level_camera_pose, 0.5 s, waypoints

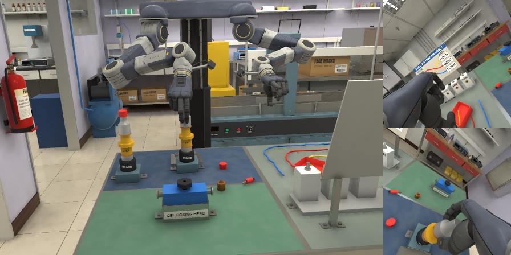R -29 292 1043, 0 100 0, -12 0 -99, 40, tips 15 19 124, 23 73 125, 7 74 125, -10 43 56, -22 41 51. L 303 275 1128, 8 85 -51, -12 52 85, 34, tips 16 -13 109, 15 -81 110, 6 -44 74, -9 -40 66, -21 -39 59. Base. Camera 488, -1 30 95, 100 3 0
R493573511500600500488500401040t500500500i500500500m500500500r500500500l500500500 L576569532508585449488552585034t500500500i500500500m500500500r500500500l500500500 B500500500

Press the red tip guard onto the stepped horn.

R492573511500600500569500428044t500498500i501503500m500501500r500496509l501498506 Lr500501500l500500499
